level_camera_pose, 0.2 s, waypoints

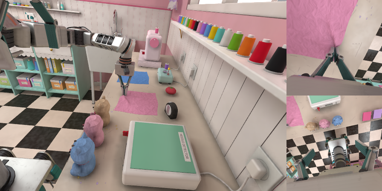R -230 120 328, 0 100 0, -3 0 -100, 144. L -68 439 741, 0 100 0, -100 0 3, 2. Camera 1296, 5 52 85, 100 -9 0
R443530332500600500497500400144 L483610435500600500400500503002

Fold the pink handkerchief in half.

L485608436500600500400500503000
